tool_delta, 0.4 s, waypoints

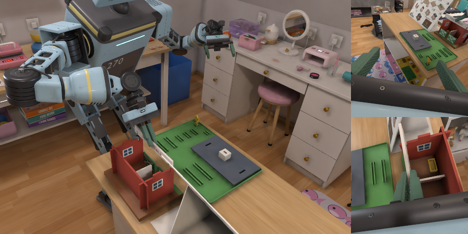R -57 615 734, 40 76 -51, -80 1 -60, 5. L 236 528 1291, 9 31 -95, -99 9 -7, 110. Base. Camera 1551, 2 57 82, 100 -4 0

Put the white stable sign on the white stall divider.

R497499504499499500495 L499499500500500500500 B500500500
